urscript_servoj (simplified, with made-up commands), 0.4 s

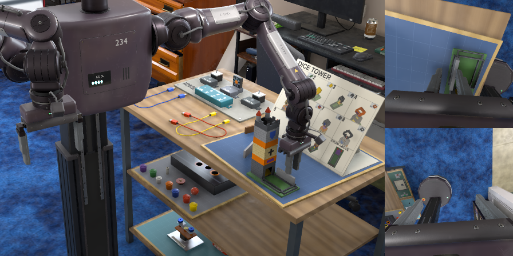R joints -14 132 36 129 -73 40 153, 366 -249 1211, 0 0 -100, 0 -100 0, 110. L joints 6 95 -48 92 -48 4 -79, 297 562 869, 0 0 -100, 17 -98 0, 28. Torso joints 829. Base. Camera 1440 -571 1861, -74 48 -48, 53 85 2
right: servoj([-0.2413, 2.2977, 0.6268, 2.2452, -1.2732, 0.7060, 2.6790])
right: rq_move(0)
left: servoj([0.1019, 1.6582, -0.8343, 1.5977, -0.8363, 0.0661, -1.3846])
left: rq_move(190)
set_torso([0.829])
set_base([0.000, 0.000, 0.0000])

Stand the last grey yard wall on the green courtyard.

left: servoj([0.0894, 1.7505, -0.9674, 1.4686, -0.7088, 0.2531, -1.0466])
set_base([0.000, 0.000, 0.0003])
